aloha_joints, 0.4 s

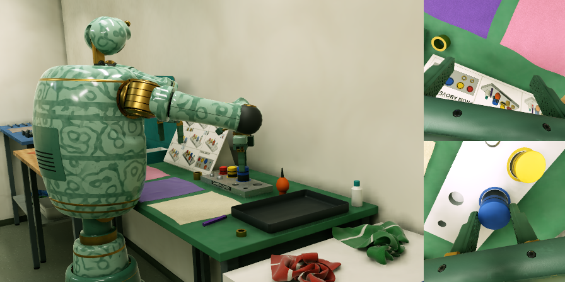R joints 75 48 -76 103 -140 110 -108, 476 -243 925, 1 0 -100, 81 58 0, 43. L joints 114 30 -110 111 125 -88 103, 430 108 1004, 1 -1 -100, 0 100 -1, 110. Torso joints 336. Base. Camera -801 -1448 1336, 67 72 -17, 72 -69 -5
[1.983, 0.524, -1.926, 1.937, 2.179, -1.529, 1.793, 1.00, 1.315, 0.844, -1.329, 1.797, -2.446, 1.922, -1.893, 0.39, 0.336, 0.000, 0.000, 0.000]

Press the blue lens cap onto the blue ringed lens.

[1.983, 0.521, -1.926, 1.932, 2.182, -1.530, 1.791, 1.00, 1.298, 0.843, -1.331, 1.790, -2.450, 1.901, -1.889, 0.30, 0.335, 0.000, 0.000, 0.000]
